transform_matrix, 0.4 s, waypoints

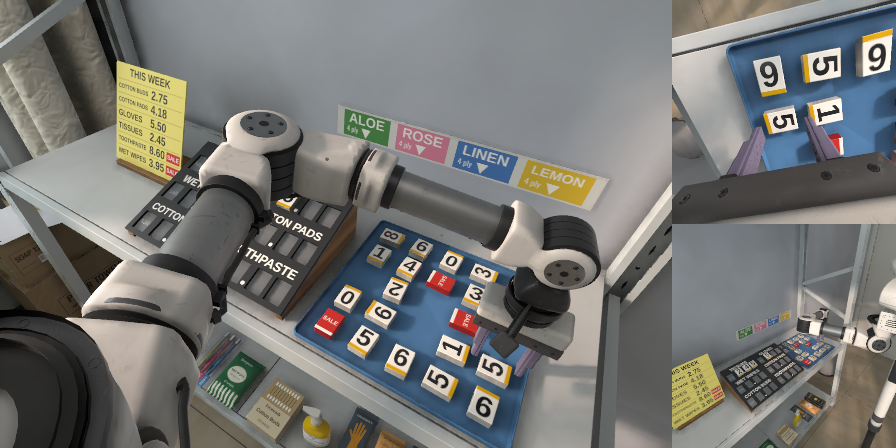R 662 -226 51, 0 1 -100, 0 100 1, 54. Base. Camera 277 -149 567, 66 36 -66, 50 -87 2
matrix: -1.000 0.003 -0.002 0.662 0.002 1.000 0.010 -0.226 0.002 0.010 -1.000 0.051; gripper: 0.054
base: 0.000 0.000 0.000

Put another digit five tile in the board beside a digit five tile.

matrix: -1.000 0.012 -0.001 0.661 0.012 1.000 0.004 -0.229 0.001 0.004 -1.000 0.047
